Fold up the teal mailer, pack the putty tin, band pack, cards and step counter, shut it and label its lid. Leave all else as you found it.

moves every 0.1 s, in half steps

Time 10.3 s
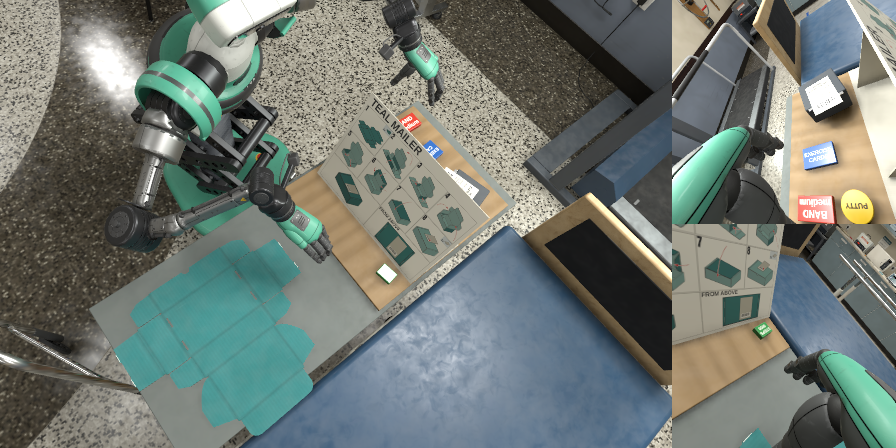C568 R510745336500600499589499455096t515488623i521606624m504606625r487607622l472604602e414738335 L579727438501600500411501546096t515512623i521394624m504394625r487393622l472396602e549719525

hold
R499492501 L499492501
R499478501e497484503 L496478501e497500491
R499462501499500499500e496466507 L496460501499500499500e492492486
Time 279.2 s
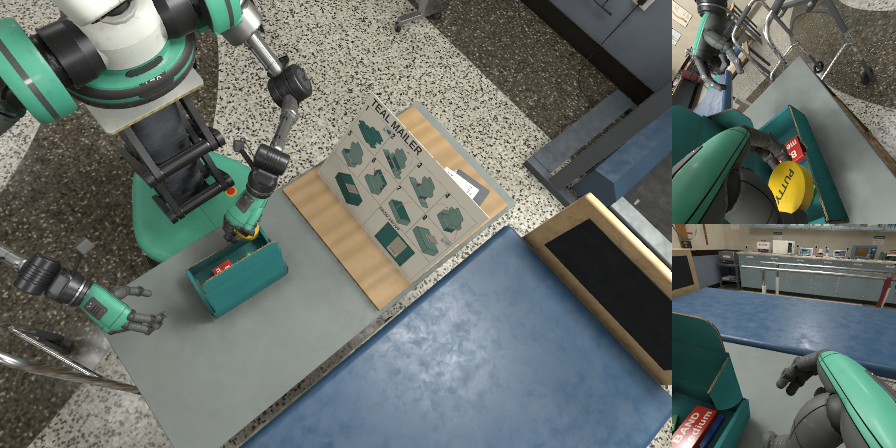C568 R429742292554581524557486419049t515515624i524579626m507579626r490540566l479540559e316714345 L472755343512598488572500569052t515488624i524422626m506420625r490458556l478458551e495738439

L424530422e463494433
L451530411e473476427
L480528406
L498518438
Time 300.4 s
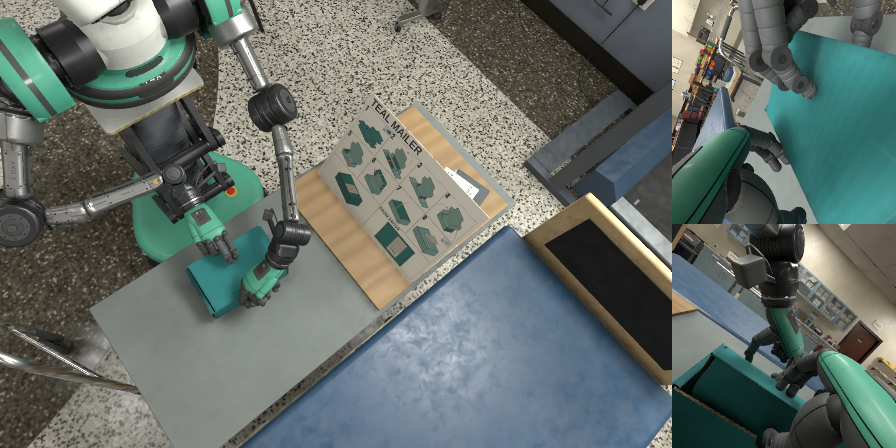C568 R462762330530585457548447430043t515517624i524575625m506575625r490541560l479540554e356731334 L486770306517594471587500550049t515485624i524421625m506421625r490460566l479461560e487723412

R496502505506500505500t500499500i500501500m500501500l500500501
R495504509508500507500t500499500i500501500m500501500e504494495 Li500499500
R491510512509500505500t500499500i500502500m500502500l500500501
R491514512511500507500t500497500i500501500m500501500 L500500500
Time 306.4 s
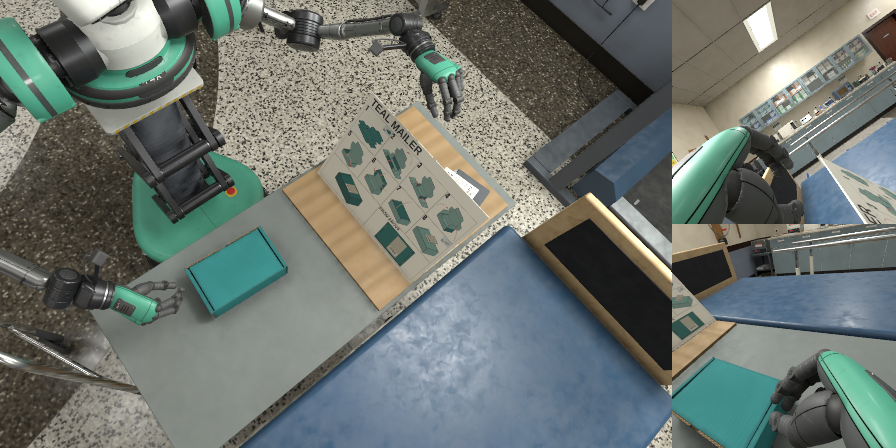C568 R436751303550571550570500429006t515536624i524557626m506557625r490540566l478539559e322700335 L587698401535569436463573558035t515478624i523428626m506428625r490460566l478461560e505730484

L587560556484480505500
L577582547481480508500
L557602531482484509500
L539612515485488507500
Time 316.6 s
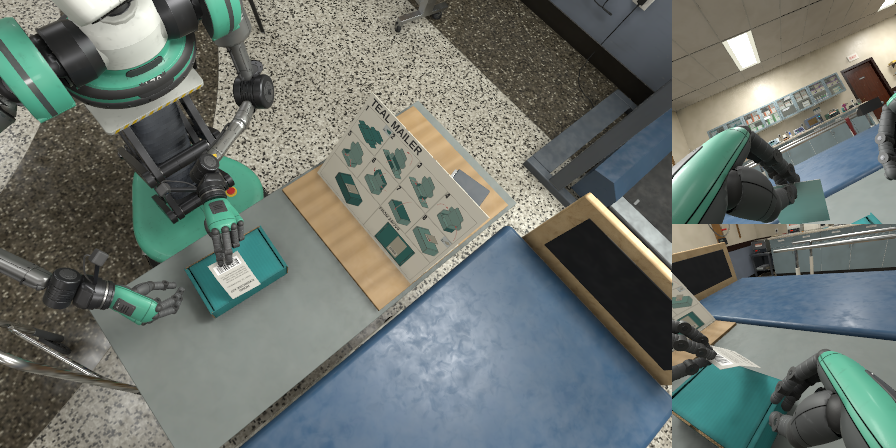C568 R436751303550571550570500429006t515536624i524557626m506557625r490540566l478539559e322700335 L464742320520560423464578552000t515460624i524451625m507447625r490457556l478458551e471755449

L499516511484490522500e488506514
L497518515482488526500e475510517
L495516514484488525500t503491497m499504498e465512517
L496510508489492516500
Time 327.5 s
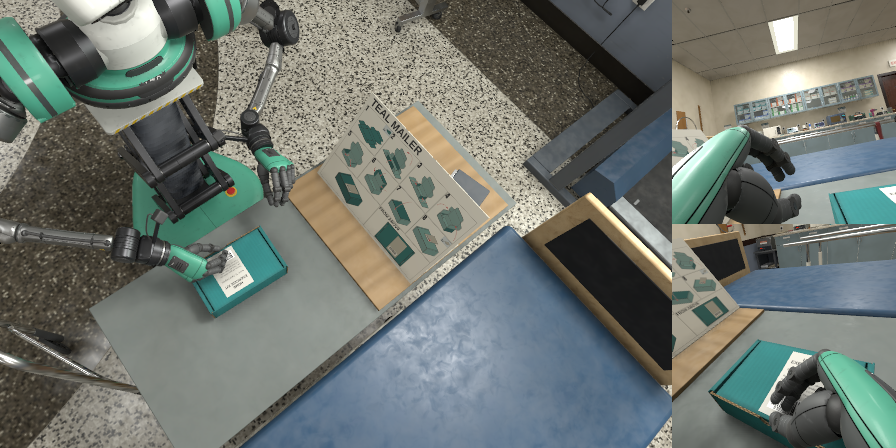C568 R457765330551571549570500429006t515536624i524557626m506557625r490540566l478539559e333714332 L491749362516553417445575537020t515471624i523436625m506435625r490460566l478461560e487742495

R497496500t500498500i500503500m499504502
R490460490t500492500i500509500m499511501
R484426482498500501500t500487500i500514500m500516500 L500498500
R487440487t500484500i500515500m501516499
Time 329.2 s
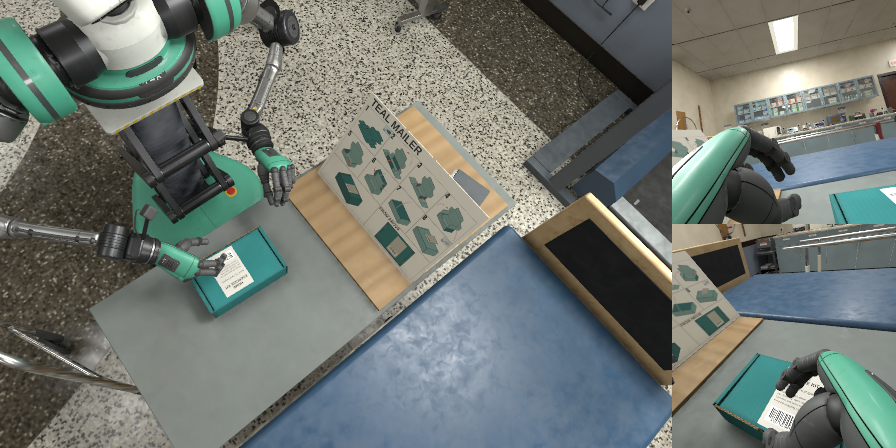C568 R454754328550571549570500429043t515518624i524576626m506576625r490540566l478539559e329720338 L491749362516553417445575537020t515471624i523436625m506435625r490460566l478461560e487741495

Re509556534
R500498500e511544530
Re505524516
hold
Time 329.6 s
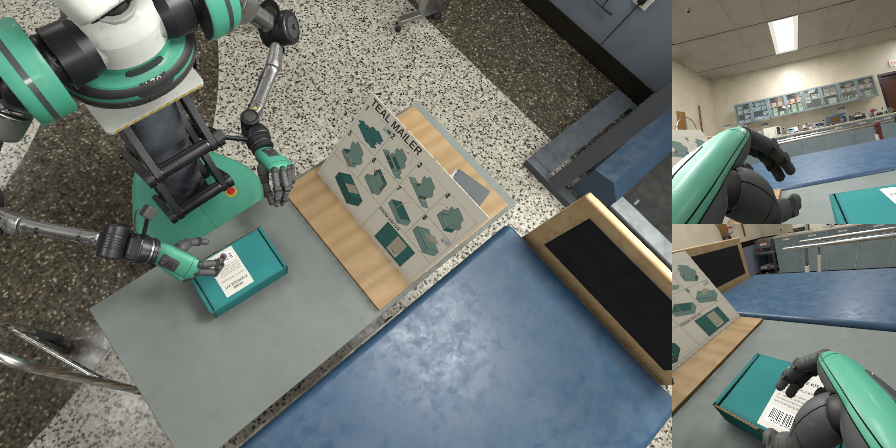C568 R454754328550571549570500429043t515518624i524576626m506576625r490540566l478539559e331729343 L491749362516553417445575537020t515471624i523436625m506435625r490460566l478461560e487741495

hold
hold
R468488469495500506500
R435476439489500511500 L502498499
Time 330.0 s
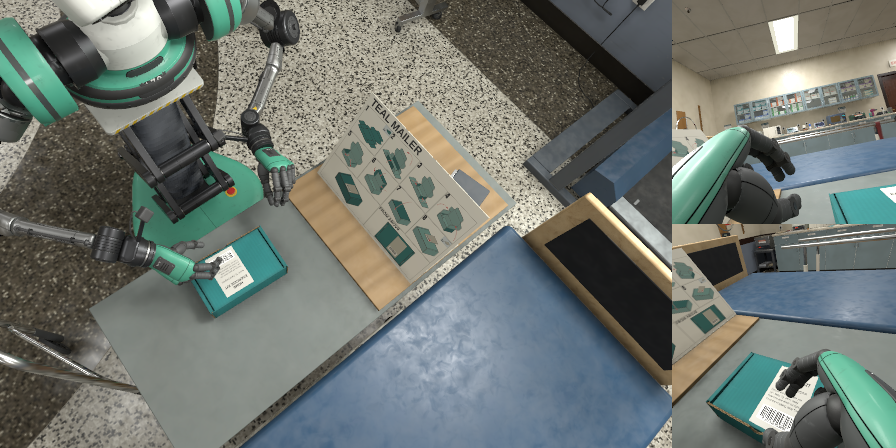C568 R450753324548574547570500429043t515518624i524576626m506576625r490540566l478539559e329727343 L491749362516553417445575537020t515471624i523436625m506435625r490460566l478461560e487742495

R421470425487500513500
R421474425487500513500
R421478425487500515500
R426478431488500514500
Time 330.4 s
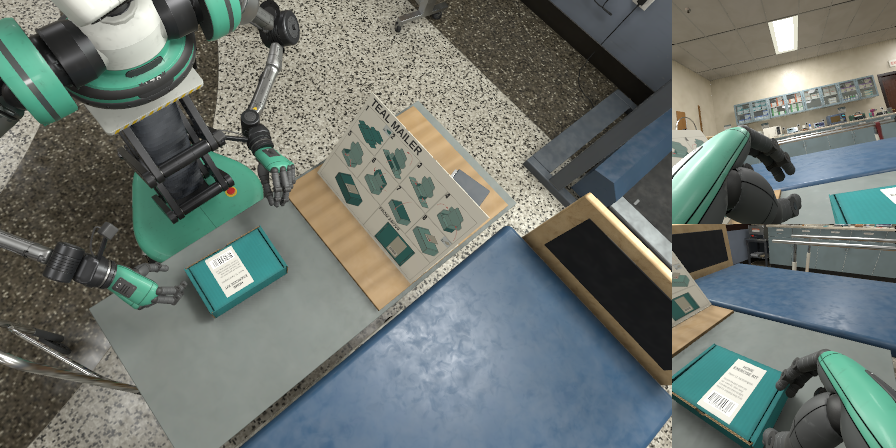C568 R432748307540583539570500429043t515518624i524576626m506576625r490540566l478539559e319711340 L491749362516553417445575537020t515471624i523436625m506435625r490460566l478461560e487742495

R454484457492500509500
R483494485
R499500498
hold
hold
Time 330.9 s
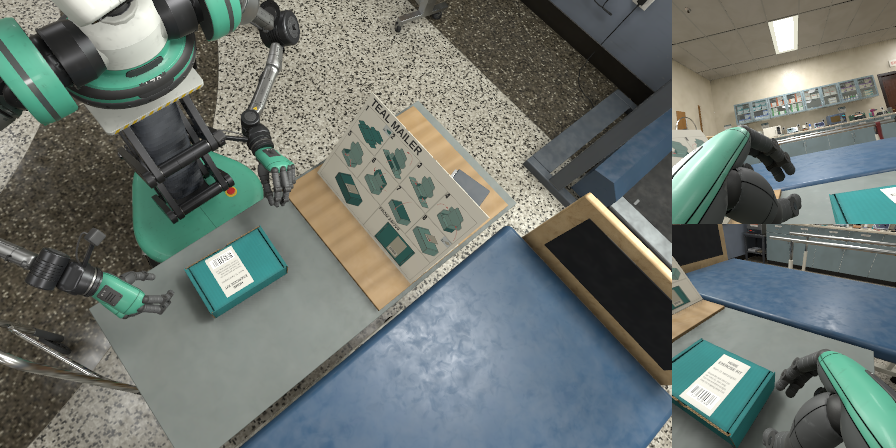C568 R428746304538585537570500429043t515518624i524576626m506576625r490540566l478539559e316705340 L491749362516553417445575537020t515471624i523436625m506435625r490460566l478461560e487742495

hold
L510484503t500506500i500493500m500494500
L521470504t500511500i500488500m500488500
L526464505t500512500i500488500m500488500
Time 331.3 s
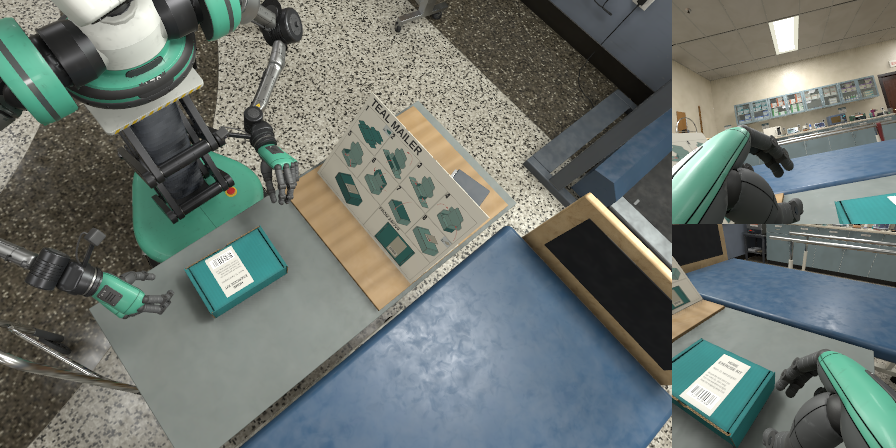C568 R428746304538585537570500429043t515518624i524576626m506576625r490540566l478539559e316705340 L494745362516553417445575537036t515478624i523428625m506427625r490460566l478461560e489740495

L525468503
L516478501
hold
hold
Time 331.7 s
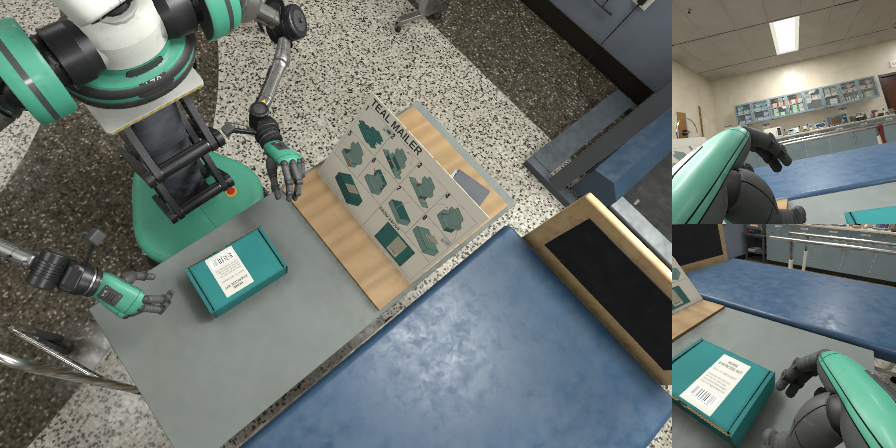C568 R428746304538585537570500429043t515518624i524576626m506576625r490540566l478539559e316705340 L497741362516553417445575537046t515484624i523423625m506422625r490460566l478461560e492737495

hold
hold
hold
hold
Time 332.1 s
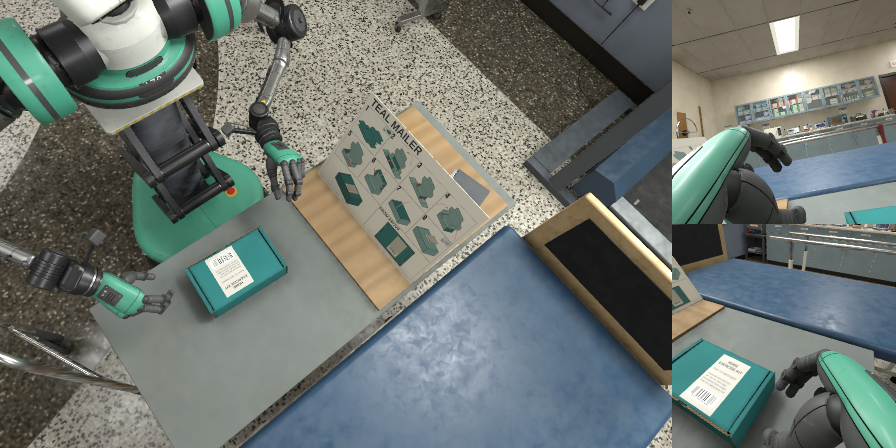C568 R428746304538585537570500429043t515518624i524576626m506576625r490540566l478539559e316705340 L497741362516553417445575537046t515484624i523423625m506422625r490460566l478461560e492737495

hold
hold
hold
hold
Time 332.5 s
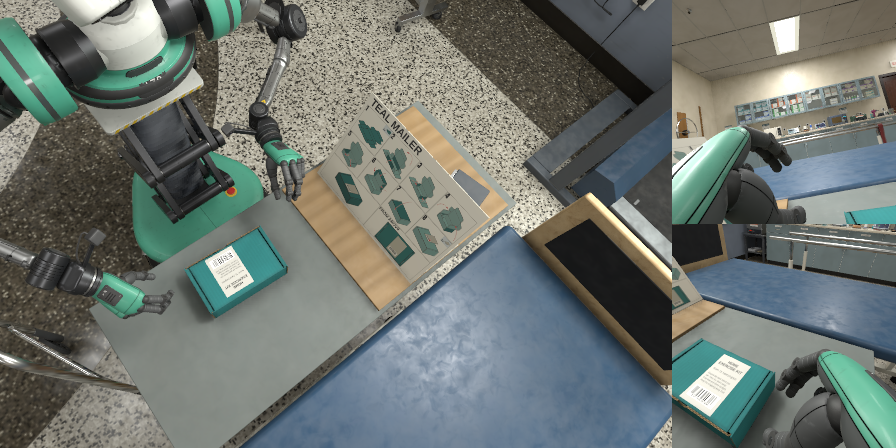C568 R428746304538585537570500429043t515518624i524576626m506576625r490540566l478539559e316705340 L497741362516553417445575537046t515484624i523423625m506422625r490460566l478461560e492738495

done
